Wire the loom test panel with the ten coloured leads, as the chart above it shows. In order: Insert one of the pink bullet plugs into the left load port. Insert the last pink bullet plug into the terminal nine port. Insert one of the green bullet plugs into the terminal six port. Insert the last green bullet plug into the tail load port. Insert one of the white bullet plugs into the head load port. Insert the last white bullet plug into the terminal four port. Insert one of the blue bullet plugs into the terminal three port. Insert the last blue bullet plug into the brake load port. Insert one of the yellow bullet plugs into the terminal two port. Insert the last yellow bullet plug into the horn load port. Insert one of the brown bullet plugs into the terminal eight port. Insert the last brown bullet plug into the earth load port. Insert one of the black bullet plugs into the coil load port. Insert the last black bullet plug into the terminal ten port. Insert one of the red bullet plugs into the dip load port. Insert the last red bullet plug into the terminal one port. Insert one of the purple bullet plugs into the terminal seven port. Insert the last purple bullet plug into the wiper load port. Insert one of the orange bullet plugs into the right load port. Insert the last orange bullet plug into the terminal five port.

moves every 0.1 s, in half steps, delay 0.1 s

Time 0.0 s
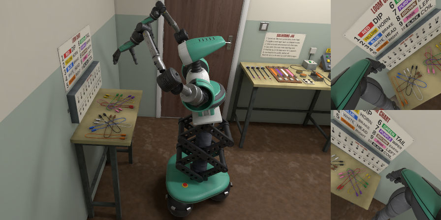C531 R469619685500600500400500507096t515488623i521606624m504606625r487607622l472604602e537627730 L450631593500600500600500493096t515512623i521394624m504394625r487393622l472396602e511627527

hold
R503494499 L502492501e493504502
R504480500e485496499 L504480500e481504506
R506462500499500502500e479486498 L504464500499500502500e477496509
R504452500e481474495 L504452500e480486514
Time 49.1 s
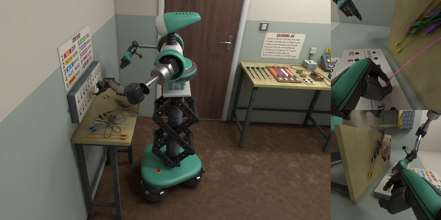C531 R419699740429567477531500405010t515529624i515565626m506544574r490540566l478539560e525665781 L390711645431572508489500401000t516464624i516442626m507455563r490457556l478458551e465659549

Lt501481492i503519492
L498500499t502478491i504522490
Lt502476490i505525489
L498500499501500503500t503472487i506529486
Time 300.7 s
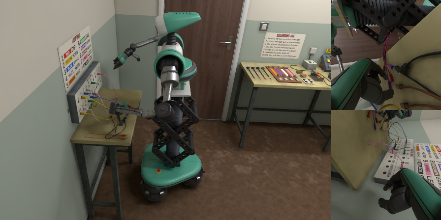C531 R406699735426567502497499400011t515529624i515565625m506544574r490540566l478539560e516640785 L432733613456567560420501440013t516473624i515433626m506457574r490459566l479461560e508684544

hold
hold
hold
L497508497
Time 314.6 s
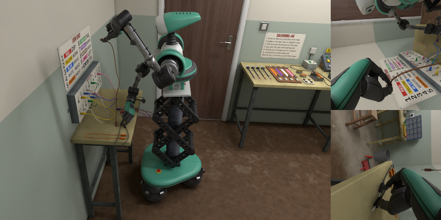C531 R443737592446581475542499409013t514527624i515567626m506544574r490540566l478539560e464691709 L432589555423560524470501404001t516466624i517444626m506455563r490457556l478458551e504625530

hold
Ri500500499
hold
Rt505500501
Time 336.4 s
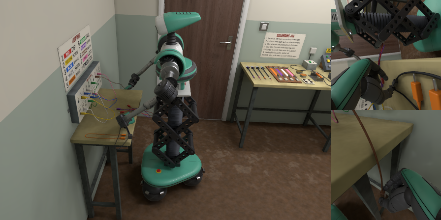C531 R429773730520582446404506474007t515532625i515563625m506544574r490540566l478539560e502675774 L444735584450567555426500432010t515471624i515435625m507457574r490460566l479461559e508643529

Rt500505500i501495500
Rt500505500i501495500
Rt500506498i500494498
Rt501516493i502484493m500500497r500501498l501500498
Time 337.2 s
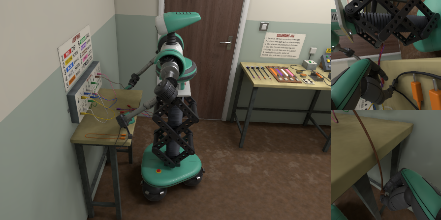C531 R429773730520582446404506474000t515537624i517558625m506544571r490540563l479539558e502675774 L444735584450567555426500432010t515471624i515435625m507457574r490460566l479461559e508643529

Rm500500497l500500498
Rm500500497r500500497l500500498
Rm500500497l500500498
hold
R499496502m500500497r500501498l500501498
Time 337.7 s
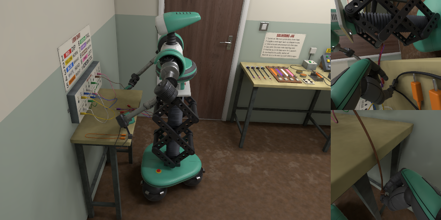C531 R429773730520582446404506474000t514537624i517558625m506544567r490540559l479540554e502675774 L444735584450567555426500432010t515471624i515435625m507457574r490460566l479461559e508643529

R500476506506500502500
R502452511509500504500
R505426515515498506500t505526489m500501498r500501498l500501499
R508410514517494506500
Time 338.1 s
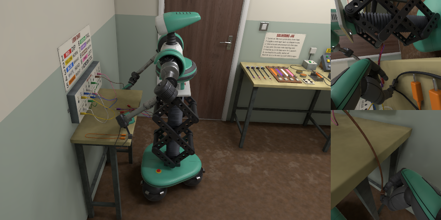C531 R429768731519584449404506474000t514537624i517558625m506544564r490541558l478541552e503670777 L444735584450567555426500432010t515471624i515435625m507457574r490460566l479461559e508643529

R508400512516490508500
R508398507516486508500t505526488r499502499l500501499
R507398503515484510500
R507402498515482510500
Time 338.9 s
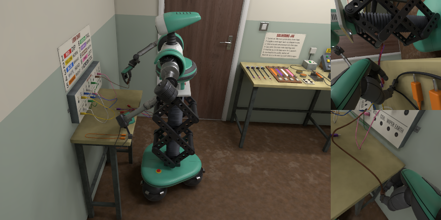C531 R430729733512597478411501454000t515538624i517558625m506545562r490543556l478542551e513642785 L444735584450567555426500432010t515471624i515435625m507457574r490460566l479461559e508643529

R474458456529460524500
R473466453529460526500
R471472453528460528500
R469476452527460532500
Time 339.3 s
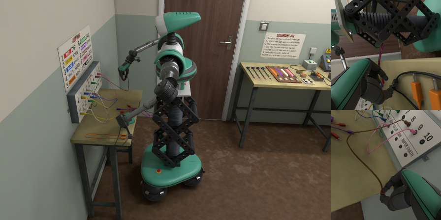C531 R424719726498600502428500430000t515538624i517558625m506545562r490543556l478542551e510645785 L444735584450567555426500432010t515471624i515435625m507457574r490460566l479461559e508643529

R471478453524460533500
R475480454521460534500
R477482453518460537500t506526489e481512495
R480486452515462538500
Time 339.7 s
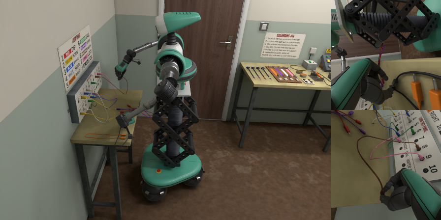C531 R417714716472595515453500412000t515538624i517558625m506545562r490543556l478542551e504651783 L444735584450567555426500432010t515471624i515435625m507457574r490460566l479461559e508643529

R482486451513462539500
R486490452511464538500
R489494455508470540500
R486498458505474536500
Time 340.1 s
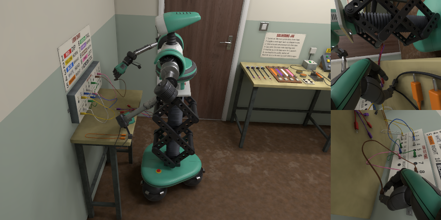C531 R412711705442581512479500402000t517537624i517558625m506545562r490543556l478542551e500654782 L444735584450567555426500432010t515471624i515435625m507457574r490460566l479461559e508643529

R470500465502478529500
R450502474500484522500
R440502488499492513500
R441502499
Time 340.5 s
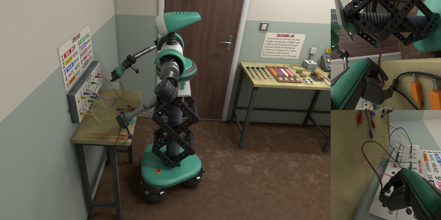C531 R405711697425566503496500400000t518537624i517558625m506545562r490543556l478542551e497659780 L444734584450567555426500432010t515471624i515435625m507457574r490460566l479461559e508643529

R452500501
R468500501t502526488
R484500502
hold
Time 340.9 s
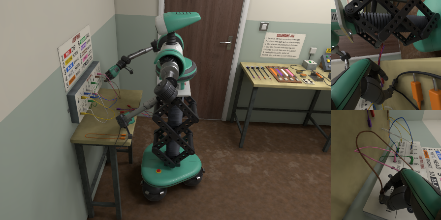C531 R394711697424565502497500400000t518537624i517558625m506545562r490543556l478542551e490662777 L444735584450567555426500432010t515471624i515435625m507457574r490460566l479461559e508643529

hold
hold
R499502502502492501500
R499504504503484499500
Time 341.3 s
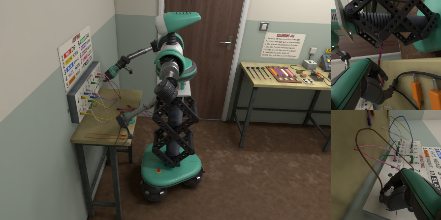C531 R394711697424564502498500400000t517537624i517558625m506545562r490543556l478542551e490662776 L444735584450567555426500432010t515471624i515435625m507457574r490460566l479461559e508643529

R496506505501482498500
R496506505499482497500
R492502503500488500500
R490500503
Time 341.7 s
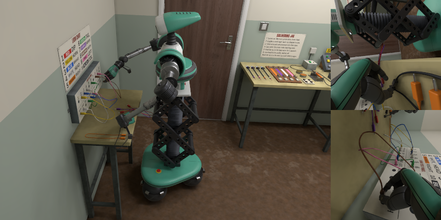C531 R393713698425565492511500401000t517537624i517558625m506545562r490543556l478542551e488659777 L444735584450567555426500432010t515471624i515435625m507457574r490460566l479461559e508643529

R489500500
R489500500
R489498500
R489498500
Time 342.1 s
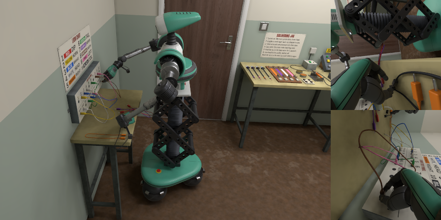C531 R391713698425565491512500401000t517537624i517558625m506545562r490543556l478542551e487660776 L444735584450567555426500432010t515471624i515435625m507457574r490460566l479461559e508643529

R491498501500500500500
hold
Rt500526488
hold
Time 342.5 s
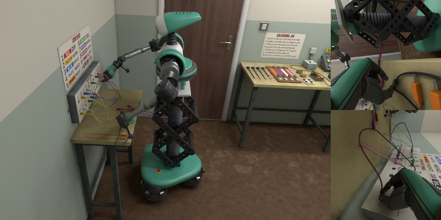C531 R390712698425565491512500401000t518537624i516558625m506545562r490543556l478542551e486660775 L444734584450567555426500432010t515471624i515435625m507457574r490460566l479461559e508643529

R498500499
hold
hold
hold
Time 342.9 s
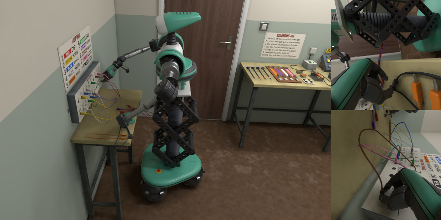C531 R390712698425565491512500401000t518537624i516558625m506545562r490543556l478542551e486661775 L444734584450567555426500432010t515471624i515435625m507457574r490460566l479461559e508643529

hold
R494500500t500526488i505473487
R492500499499500502500
R492500499498504512500
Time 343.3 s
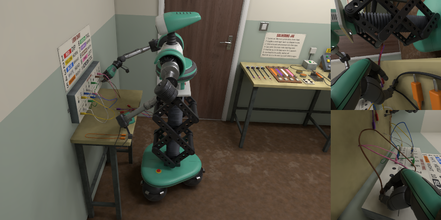C531 R389712698425565491512500401000t518537624i516558625m506545562r490543556l478542551e486661775 L444734584450567555426500432010t515471624i515435625m507457574r490460566l479461559e508643529

R494502500498506523500
R496502499498506527500
R496500499498506529500
R492500499498506529500
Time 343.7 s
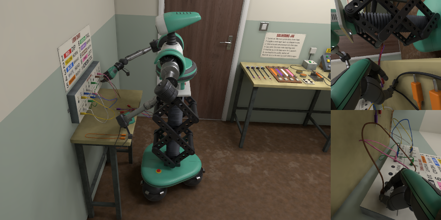C531 R389713698416553493508500400000t518538624i516558625m506545562r490543556l478542551e488662776 L444734584450567555426500432010t515471624i515435625m507457574r490460566l479461559e508643529

R485500499498506527500
R480498501499504519500t499526488i506472486
R475496503
R471496504
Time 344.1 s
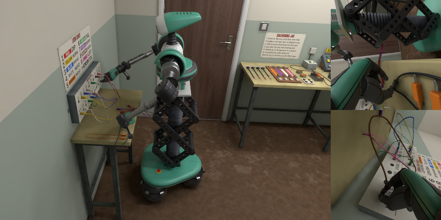C531 R387712698408540496505500400000t518538624i516558625m506545562r490543556l478542551e492668775 L445734584450567555426500432010t515471624i515435625m507457574r490460566l479461559e508643529

R475500503
Rt500527487i505474487
hold
R478498502
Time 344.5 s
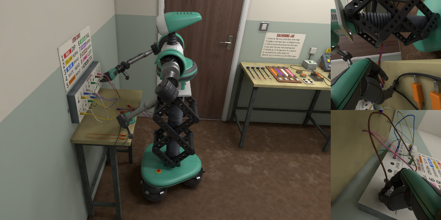C531 R386713698408540496505500400000t519538624i516558625m506545562r490543556l478542551e490667775 L445734584449567555426500432010t515471624i515435625m507457574r490460566l479461559e508643529

hold
hold
L492512503500502500500
L486520508500504500500
L487524506
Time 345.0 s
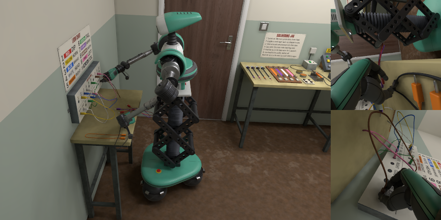C531 R386712698408540495505500400000t519538623i516558625m506545562r490543556l478542551e490667775 L445735584450567555426500433010t515471624i515435625m507457574r490460566l479461559e507644529

L493520502
L496516499
L496512499
hold
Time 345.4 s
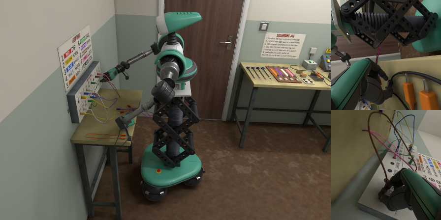C531 R386712698408540495505500400000t519538623i516558625m506545562r490543556l478542551e490667775 L444739585450567556425500434010t515471624i515435625m507457574r490460566l479461559e503645529

hold
Lt499499500i500502500
Lt499497500i500504500
hold
L496502500t500497500i500504500
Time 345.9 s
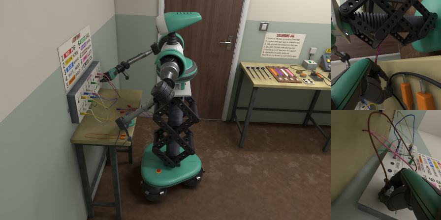C531 R386712698408540495505500400000t519538623i516558625m506545562r490543556l478542551e490667775 L444740585450567556425500434007t515469624i515437625m507457574r490460566l479461559e503646529

Lt500497500i500504500
Li500504500
Lt500497500i500505500
Li500505500
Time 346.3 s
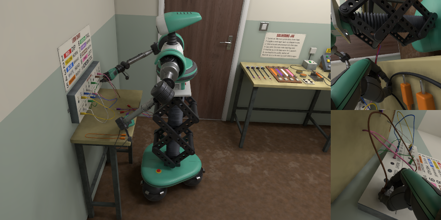C531 R386712698408540495505500400000t519538623i516558625m506545562r490543556l478542551e490667775 L444740585450567556425500434003t515466624i516441626m507457574r490460566l479461559e503646529

Li501504498
Lt501488496i502513495m500500498r500500498l500500498
Lt503479492i504520491m500500497r500500497
Lt502484494i503514494l501500497
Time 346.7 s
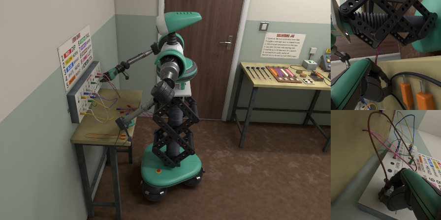C531 R386712698408540495505500400000t519538623i516558625m506545562r490543556l478542551e490667775 L444740585450567556425500434001t515466624i516443625m507456573r490460565l479460558e503646529

Lt501488496i501512496m500500497r500500497
Lt502486495i500515494m500500497r500500497l501499498
Lt503483494i502517493m500500497l500500498
Lt503490497i502511496m500500497r500500497l500500498
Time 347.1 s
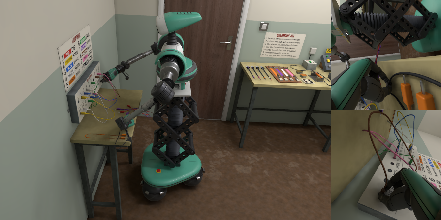C531 R386712698408540495505500400000t519538623i516558625m506545562r490543556l478542551e490667775 L444740585450566556425500434000t514465623i516443625m507456569r490460562l479460555e503646529

Lt503489496i502512495m500500497l500500498
Lt503486495i502515494m500500497r500499497l500499498
Lt502488496i502513495m500500497r500499497l500499498
R480500501t499520492i503479491 L494500500t502487496m500500497l500499498
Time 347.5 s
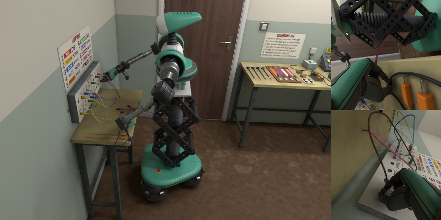C531 R386712698408540495505500400000t519538623i516558625m506545562r490543556l478542551e490667775 L444740585450566556425500434000t515465623i517443625m507456566r490459559l479459553e503646529

R487500501t500507498i501493498 L494486498t502484494i502516493m500499498r500499498
R493500502t499500500i499500500 L494466498t502486495i501514494l500499499
R499504502t500499500i496501500 L492444499504502500500t502490497i501511496m500499499r499499499
R506500500t500498500i499501500 L491430496509504499500i501510496r499498499
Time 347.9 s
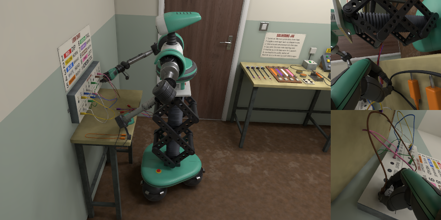C531 R386712698408539496505500400001t519537624i518560626m506545562r490543556l478542551e491667775 L443735585450567556425500434000t515465623i516443625m507455563r490458556l478458551e505644529

R524492498501502492500t500498499i499501499 L488412493513506501500t502489497i502512496
R537484497500504483500t500497500i499502499 L486400491515506501500t502485495i503515494
R537476499498508478500t500497500i498502499e520494510 L485394488516506502500t502482493i503517493e526494499
R525472503495516474500t499496501i499502500m500499502r500499501l500499501e511498504 L485394488517506500500t502480492i503520491e520500499
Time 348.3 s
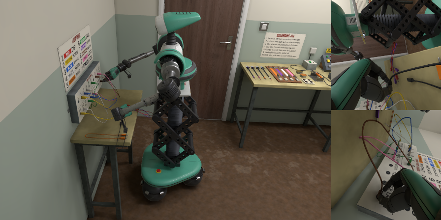C531 R391711698412547498502500400004t519534623i516562625m506545562r490543556l478542551e495669775 L440715583452561563423505437001t516465624i517443625m507455563r490457556l478458551e511641528

R516472504494522472500t498496501m500500503r500499502l501498505 L483394487517506500500t502478491i503523490
R509472504491524473500t497497501m500499507r500498506l500498503 L481396488517506500500t503476489i503525487
R507472505490524475500t497498500m500499506r500499504l501498505 L481396493516504502500t505477490i499525487
R506472507488522474500i500501500m500497505r500498506l500500503 L485394499516500502500t508476490i503526487
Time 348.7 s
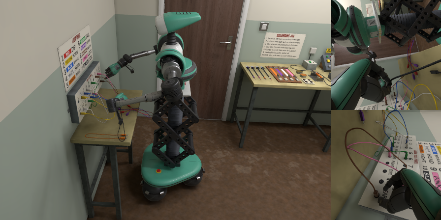C531 R395706699421561507488496401009t518530624i516564625m506544566r490542558l478540554e496669776 L437695581455554571421512440000t513463623i519443625m507455563r490457556l478458551e515641528

R506472507488522474500m500499504r500499505 L490392503515496501500i505525488
R507472505486522475500t499499500l501500502 L491394507514494503500
R509476504486522475500 L492394514513490505500
R512482502486522475500m500501502r500500501 L495394519511488506500e525504501
